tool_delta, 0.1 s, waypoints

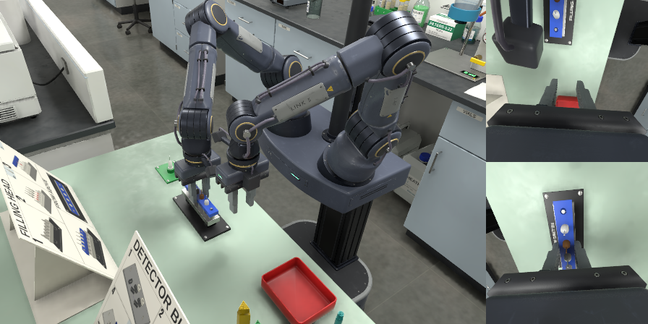R -100 707 772, 0 100 0, -83 0 -56, 25. L 11 628 660, 0 100 0, 83 0 55, 35. Base. Camera 778, 1 61 79, 100 -2 0

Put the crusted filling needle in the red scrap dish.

R500500492500500501475 L501501500500500499500 B501500500
